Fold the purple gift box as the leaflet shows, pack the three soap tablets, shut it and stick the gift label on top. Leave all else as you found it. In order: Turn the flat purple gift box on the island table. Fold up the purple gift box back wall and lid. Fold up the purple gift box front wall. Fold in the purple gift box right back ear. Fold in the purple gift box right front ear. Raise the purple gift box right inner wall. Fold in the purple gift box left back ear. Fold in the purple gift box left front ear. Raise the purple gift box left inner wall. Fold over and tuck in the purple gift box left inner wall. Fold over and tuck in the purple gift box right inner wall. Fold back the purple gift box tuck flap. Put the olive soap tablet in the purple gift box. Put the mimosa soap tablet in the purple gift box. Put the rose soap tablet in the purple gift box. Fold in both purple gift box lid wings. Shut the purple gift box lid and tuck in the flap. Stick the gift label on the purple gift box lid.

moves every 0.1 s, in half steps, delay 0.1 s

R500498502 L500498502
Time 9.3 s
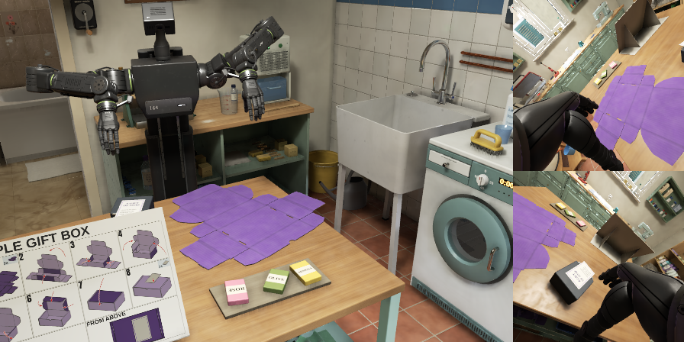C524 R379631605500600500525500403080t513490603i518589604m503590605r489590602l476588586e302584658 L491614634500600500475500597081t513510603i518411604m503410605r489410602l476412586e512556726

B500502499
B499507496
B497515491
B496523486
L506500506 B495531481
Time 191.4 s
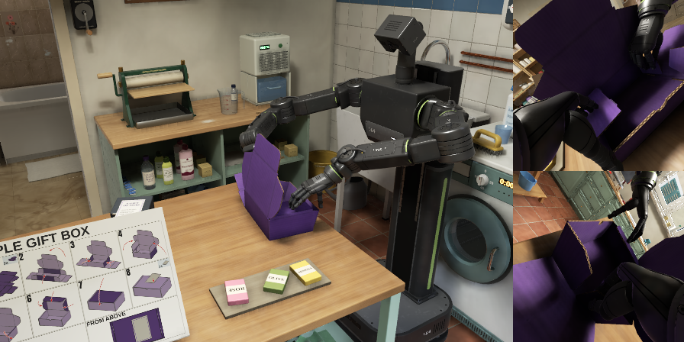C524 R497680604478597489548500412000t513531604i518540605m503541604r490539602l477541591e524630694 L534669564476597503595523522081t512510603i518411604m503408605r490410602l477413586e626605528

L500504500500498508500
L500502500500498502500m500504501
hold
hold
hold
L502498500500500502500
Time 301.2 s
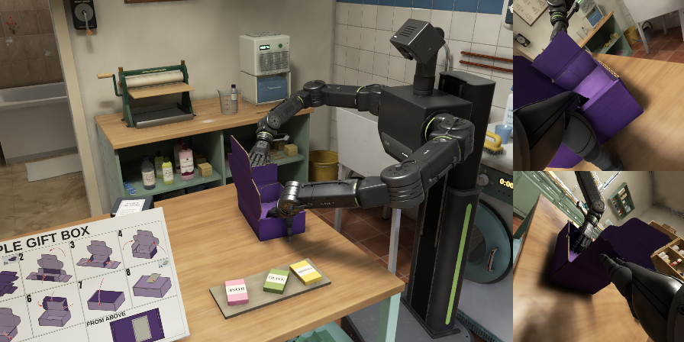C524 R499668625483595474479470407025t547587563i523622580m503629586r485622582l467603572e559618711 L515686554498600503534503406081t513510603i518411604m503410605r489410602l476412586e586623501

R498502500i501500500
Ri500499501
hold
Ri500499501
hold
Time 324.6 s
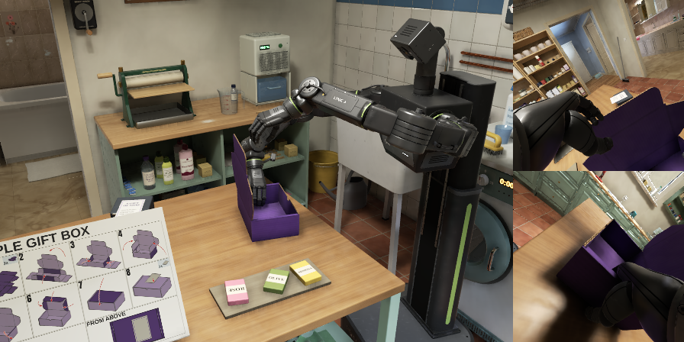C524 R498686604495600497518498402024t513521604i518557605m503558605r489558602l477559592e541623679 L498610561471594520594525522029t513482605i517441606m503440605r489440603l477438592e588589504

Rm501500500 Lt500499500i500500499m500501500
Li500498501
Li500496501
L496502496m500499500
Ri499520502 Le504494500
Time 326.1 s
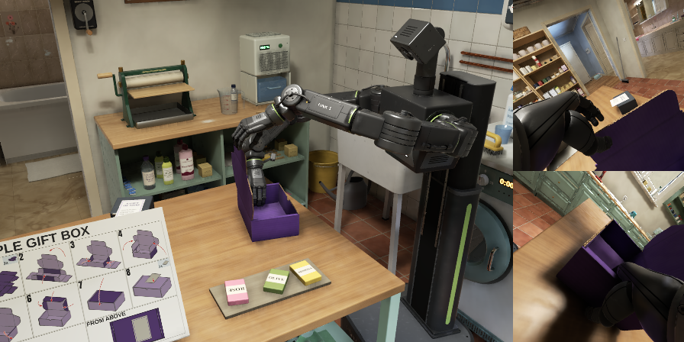C524 R498686604495600497518498402023t513521604i518557606m504558605r489558602l477559592e541624679 L487617560470593520594526521026t513480604i518441605m503441605r489441602l477439592e582593510

L488538506
Ri499521500
hold
hold
Ri499521501
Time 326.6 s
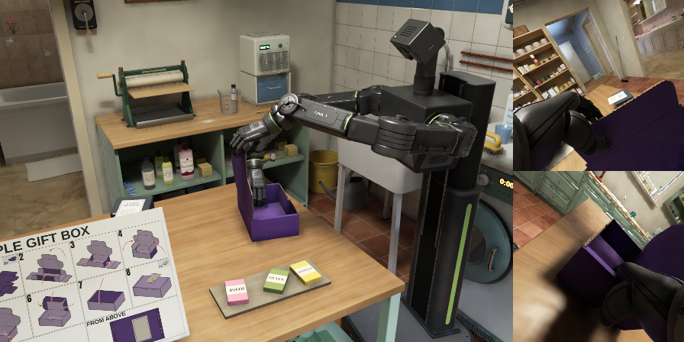C524 R498686604495600497518498402024t513521604i518558604m504558605r489558602l477559592e541624679 L486622562470593520594526521026t513480604i518441605m503441605r489441602l477439592e581595511

hold
hold
Ri499521502
Rm499499501 L498502494
Ri499520502
Rm500499500
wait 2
Lt500495500i500505500m500505500r500506500l500504500
Rm500501500
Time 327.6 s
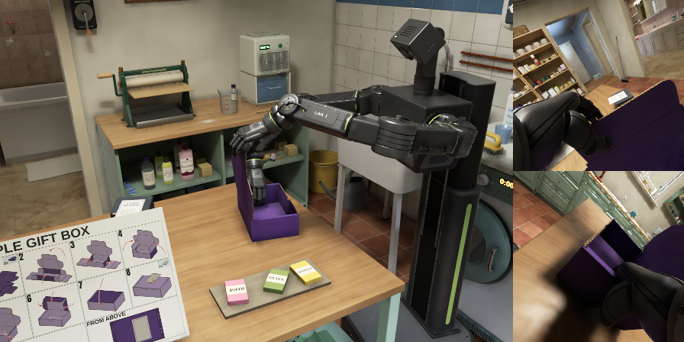C524 R498686604495600497518498402023t513521604i518557605m504557605r489558602l477559592e541624680 L486622561470593520594526521026t513480604i518441605m503441605r489441602l477439592e581595510

Li500505500m500505500r500506500l500504500
Lt500496500i500505500m500505500r500506500l500505500
Li500505500m500505500r500506500l500505500
Lt500496500i500505500m500505500r500506500l500506500
Lt499496500i500506500m500505500r500506499l500506500
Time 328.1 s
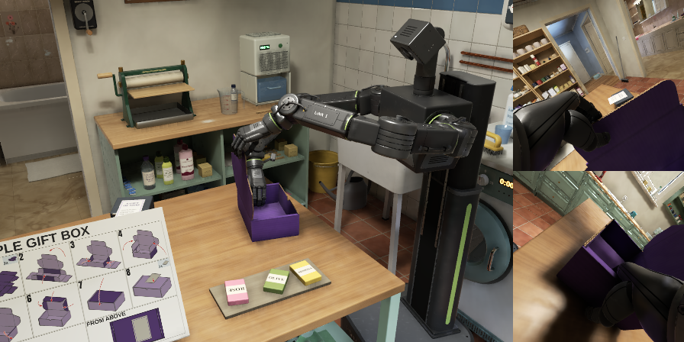C524 R498686604495600497518498402024t513521604i518557605m503558605r489558602l477559592e541624679 L486622561470593520594526521011t513473604i518450605m503450605r489451603l477447592e581595510

Lt499496500i500506500m500505500r500506499l500506500
Lt500496500i500506500m500505500l500506500
Lt500495500m500505500r500502500l500505500
Lt500497499i500503499m500501499l500506500
Lt501488496i499507497m500502498r501502499
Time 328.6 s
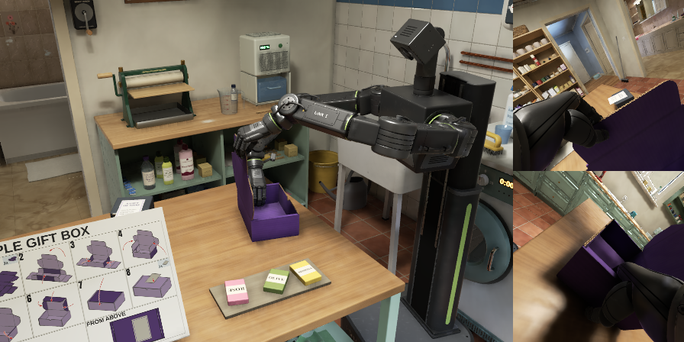C524 R498686604495600497518498402024t513521604i518557605m503558605r489558602l477559592e541624679 L486622561470593520594526521001t512470605i518456606m503457606r489457602l476456592e581595510

Lt502480491i499511495m500503497r501503499l501502499
Lt503478490i499511495m501504498l502503499
Lt503478490i499512495m501505498
hold
L504502498500500508500
L518506499499500524500
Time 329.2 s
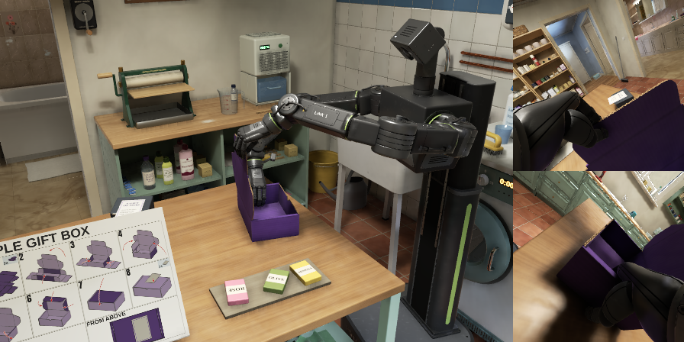C524 R498686604495600497518498402024t513521604i518557605m503558605r489558602l477559592e541624679 L486622561470593520594526520000t513468604i516457605m504458605r490458602l476457593e581595510

L530512501499502540500
L540518503500504552500
Ri500518501 L542524506500506556500e536558447
Ri500518501 L540532505500508558500e532572455
Re496500490 L536538503500508558500
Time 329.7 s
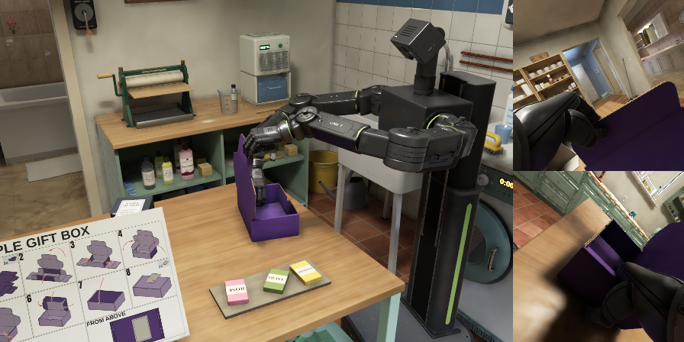C524 R498686604495600497518498402024t513521604i517559606m503558605r489558602l477559592e541624679 L492623562442579519582555517000t513467604i516457606m504457605r490458602l477457593e587603501

L530546503500508558500
Ri501517501 L524552503500508558500
L518558501500510558500
L512564500498510558500
L506566498496510558500e520608503
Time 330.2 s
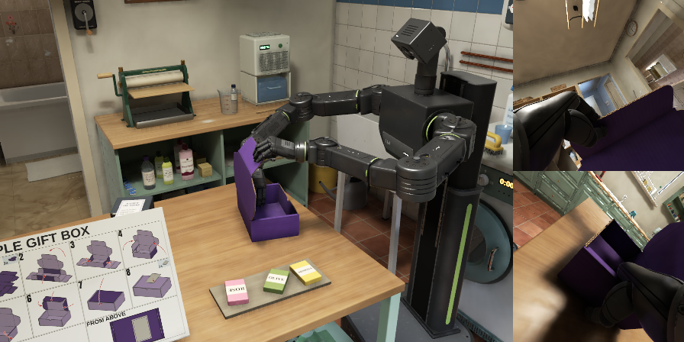C524 R498686604495600497518498402024t513521604i517559605m503558605r489558602l477559592e541623679 L498628563417551523554583511000t514466603i516456606m504455605r490456603l477456593e593621496

L502564498496512558500
Ri501516502 L498562498496512558500
L494562496494514556500
L488560496494512552500
Ri501516501 L484558495494512544500t503478490i501511495l498503499
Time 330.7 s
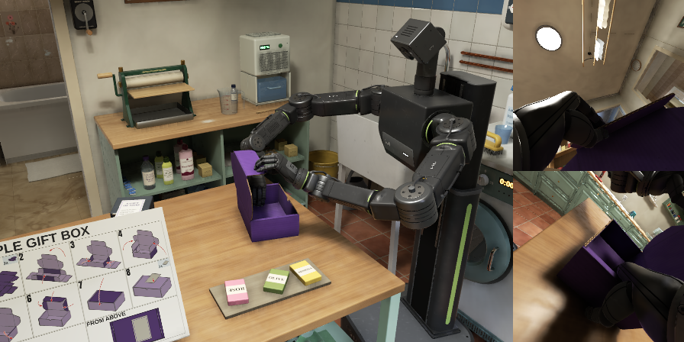C524 R498686604495600497518498402024t513521604i518558606m503558605r489558602l477559592e541623679 L498635563406520526522598504000t513468604i516457605m504455605r490455603l478457593e595636498

L478556495497512530500
Ri501515500 L478550497499510518500
L482540497i499512495r501507497l499506498
hold
hold
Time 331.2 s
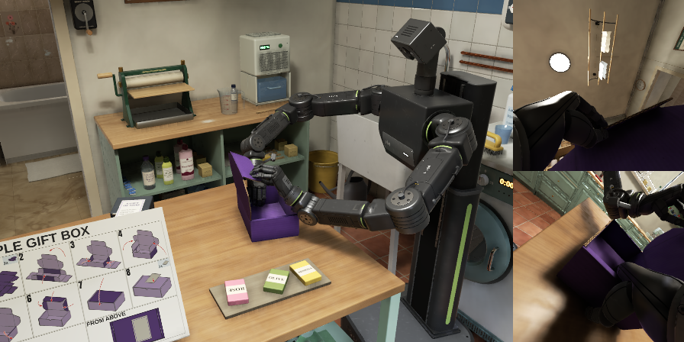C524 R498686604495600497518498402024t513521604i518558605m503558605r489558602l477559592e541623679 L495640562405500530500600500001t512468604i518457606m504452607r489450604l478453594e592643504

Ri501515501
Lr501508497
Ri501514501 L498520502t503482493i498510496m500509496r501507497l499505499
L508512504505500486500t501493498i499504499m500503499r500503499l500502499
L520500507505498480500t500501500i501500500m500500499r500500501l500499500e519490479
L532488509505496474500i500499500m500499500r500499500l500498500
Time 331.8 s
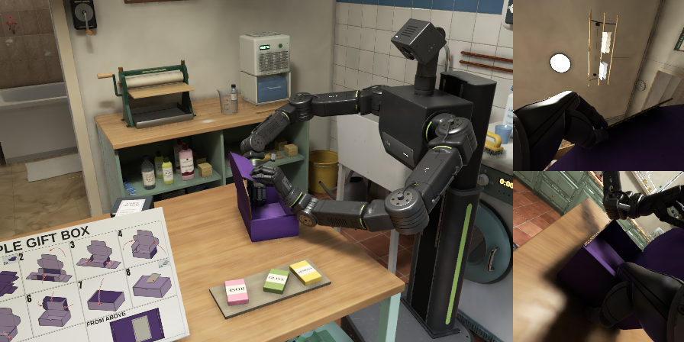C524 R498686604495600497518498402024t513521604i518558605m504558605r489558602l477559592e541623679 L495641562405501530501600500003t511469604i518456606m504451607r489449604l478452594e592643504

Ri501514502 L538478509507494474500t501501499i500497500l500498500
L540474490505494474500t501502500i500497500m500498500r500498499l499498500
L541476462505494476500t501505500i501493500m500495499r501495499l501497499
Ri500513502 L541478427503496476500t501510501i501484498m500491499r501493498l500486499
Ri500513503 L542480403505496476500t501514500i500479495m500488498r501492498l499485498e578452435
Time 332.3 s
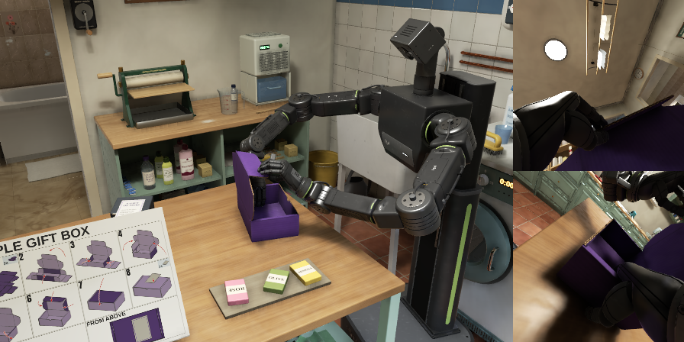C524 R498686604495600497518498402024t513521604i518559605m504558605r489558602l477559592e541623679 L502638561405515526517599504009t512472604i519452607m504448607r489446604l478448594e598640497

Ri500512503 L544482390503494472500t500517500i500475494m500486499r500491499l499484498e591442433
L548486390499492466500t500518500i498480498m500487499r500487500l499487499e596434438
L556492398494488454500t500515500i498489502m500485499r500486500l500489499e602426444
L565498412486482439500t500508500i499497503m500490500r500488500e600418454
Ri500514501 L573506425481478429500m500495500l500496499e591414465
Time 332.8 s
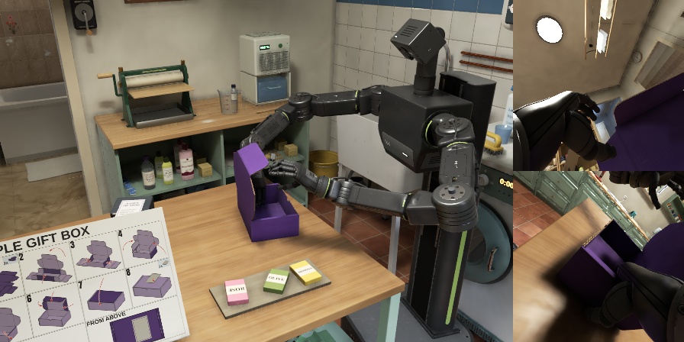C524 R498686604495600497518498402024t513521604i518557606m504558605r489558602l477559592e541623679 L511635541409535522536593506058t512495605i518422603m504427605r490429603l477425592e615629485

L575516433477478423500
L565530426473486421500
L547546412473494419500
L518562393475508427500
L491574378478520435500
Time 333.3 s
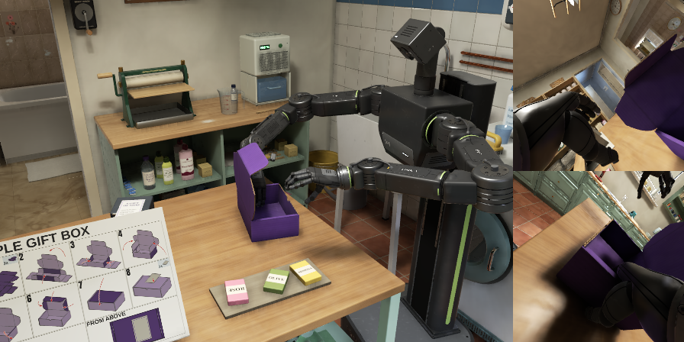C524 R498686604495600497518498402024t513521604i518558606m504558605r489558602l477559592e541623679 L525640525435576502576565500063t512498605i518422605m504422605r490422603l477422591e632614479

L469576373484528441500
L459572374490528442500
L454568380494528438500
Ri500514501 L454566386496528436500
L463554411498526444500
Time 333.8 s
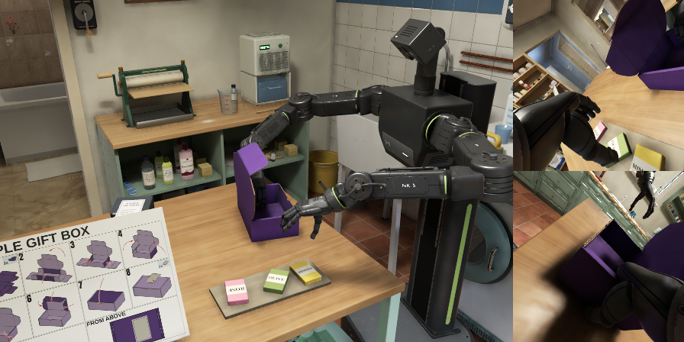C524 R498686603495600497518498402024t513521604i518557606m504558605r489558602l477559592e541623679 L522656500473596499595526482063t512498605i518422605m504422605r490422603l477422591e627608480

L474536443499520462500
L487518473499512480500
hold
L498504498498502496500
hold
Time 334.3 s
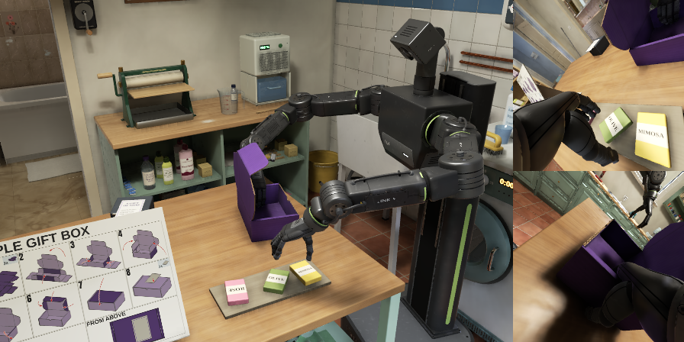C524 R498686603495600497518498402024t513521604i518557605m504558605r489558602l477559592e541623679 L518663488499600500595501470063t512498605i518422605m504422605r490422603l477422591e613608484

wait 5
Ri500514502
L498500502
hold
hold
L500502502
hold
hold
R504522500 B501499500
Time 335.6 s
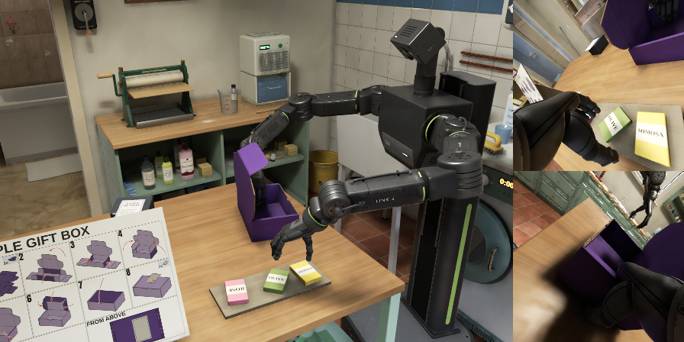C524 R498686604495600497518498402024t513521604i518558605m504558605r489558602l477559592e541623679 L518663488500600500595500469063t512498605i518422605m504422605r490422603l477422591e612608484

R510522500i500514503 B503497501
R514522499i500513503 B506495502
R520522497 B508493502
R524524495504502500500i500514501 L496500502 B510492503
R528526493 B511491503
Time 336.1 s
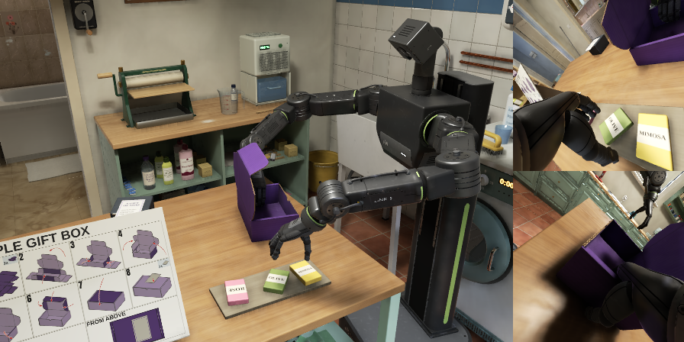C524 R498686604495600497518498402024t513521604i518558607m504558605r489558602l477559592e537622682 L516663489500600500595500470063t512498605i518422605m504422605r490422603l477422591e609608486

R530526493i499513500 B511490504
R532524493 B511490503
R532524493504502502500 B512490503
R530524493i498512501 B512491503
R526522493 B510491503
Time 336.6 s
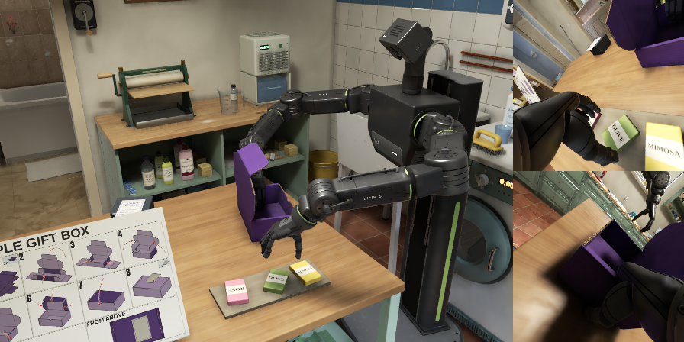C524 R497686604495600497518498402025t513521604i518559606m504558605r489558602l477559592e532621686 L511663491500600500596500471063t512498605i518422605m504422605r490422603l477422591e605608488

R522522495504502500500 B508493503
R518522497i498511502 B506494502
R512522498 B504496501
R508522498i498511502
R504522500504502502500
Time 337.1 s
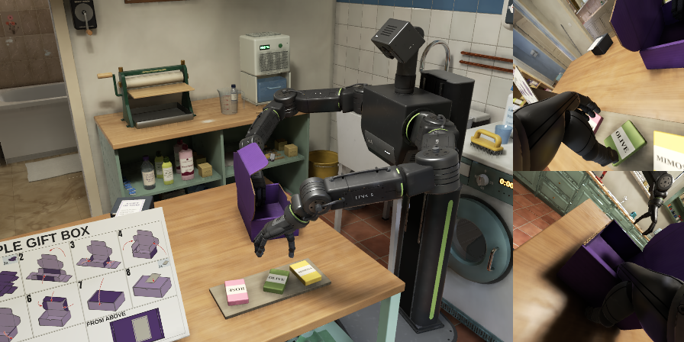C524 R498686604496600497518498402024t513521604i518558605m504558605r489558602l477559592e527621689 L507663492500600500596500472063t512498605i518422605m504422605r490422603l477422591e601608490

hold
R500522502i499511502
hold
hold
R498502500500500500500i500512501 L500530500
L500562498
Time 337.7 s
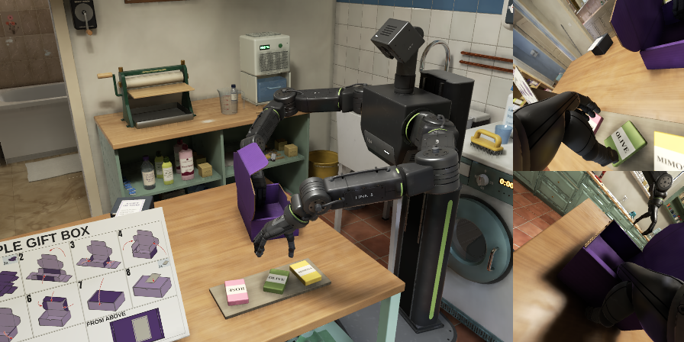C524 R498686604495600497518498402024t513521604i516557606m504558605r489558602l477559592e527620689 L507663492500600500596500472063t512498605i518422605m504422605r490422603l477422591e601608490

Ri501511501 L502588496
Ri501508500 L504594494
R504502500i501504500 L506578496
Ri501502500 L506560498
Ri501500500 L504544502
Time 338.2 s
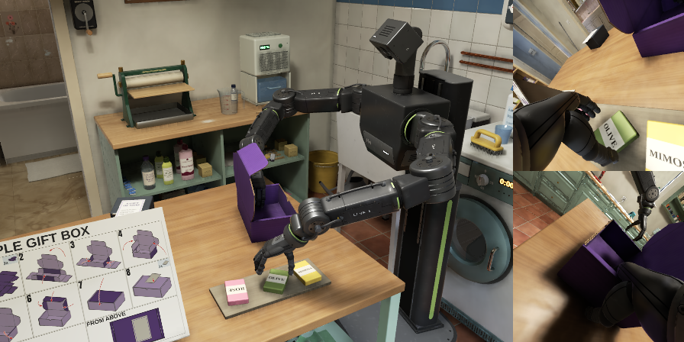C524 R497686603495600496518497402028t513521604i517565606m504558605r489558602l477559592e527620690 L507677491500600500596500472063t512498605i518422605m504422605r490422603l477422591e600614491

Ri501498500 L502536502
Ri501497500 L502524502
Ri501495500
Ri501494499
Ri500494499 Lm499500500
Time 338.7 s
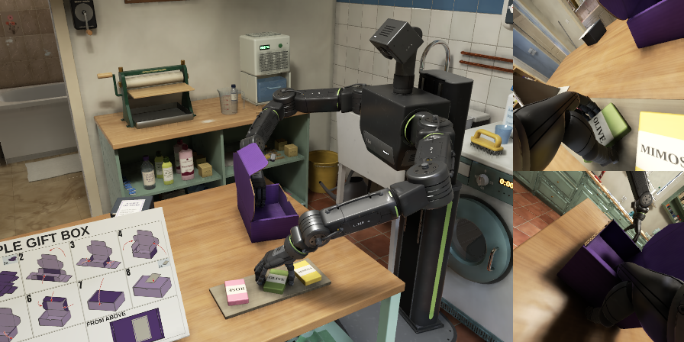C524 R498686603495600496518497402027t513521604i518563606m504558605r489558602l477559592e527620689 L507684491500600500596500472063t512498605i518422605m504422605r490422603l477422591e599618491

Ri500494499
hold
Ri499495499 Lt500496500i500507501m500505501r500504500l499505501
hold
Li500506500m500505500l500505500
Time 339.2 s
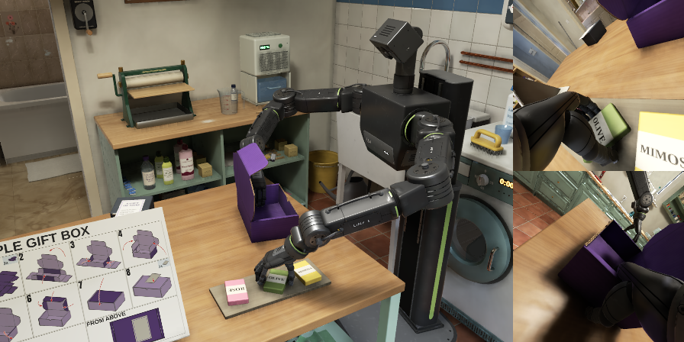C524 R498686603495600497518498402023t513521604i518556605m504558605r489558602l477559592e527620689 L507684491499600500596501472058t512496605i518427606m504423605r490425603l477428593e599618491

Lt500496500i500503500m500505500r500504500l500501499
Ri500499500 Lt500496500i500504500r500504500l499499499
Li500505500m500505500r500504500l499498498
Ri500500501 Lt500496500m500505500r500504500
Lt500501500i500501500m500505500r500505500
